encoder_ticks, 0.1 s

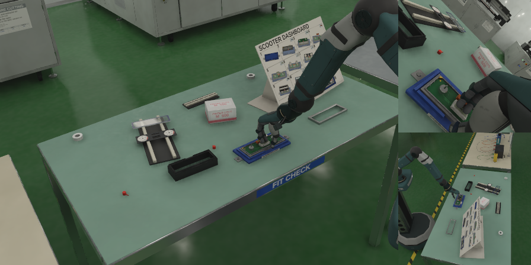R joints 12 47 107 -11 0, 631 -109 45, 1 0 -100, 98 -21 1, 24, tips 15 27 124, 23 66 125, 6 67 125. Torso joints 661. Base. Camera -6 873 871, 58 -59 -56, -74 -67 -7
2188,2577,3261,1925,2048,24,15,27,124,23,66,125,6,67,125,661,0,0,2048

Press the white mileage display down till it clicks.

2189,2546,3268,1958,2048,26,15,27,124,24,69,127,7,68,127,661,0,0,2048
